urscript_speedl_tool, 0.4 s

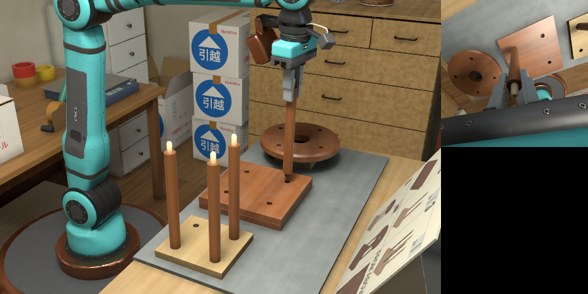R 151 397 1055, 0 100 0, -62 0 -79, 21. Camera 659, 0 45 90, 100 1 0

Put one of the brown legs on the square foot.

speedl(in_tool([-0.002, 0.001, 0.026, 0.00, 0.00, 0.00]), a=5)
rq_move(252)
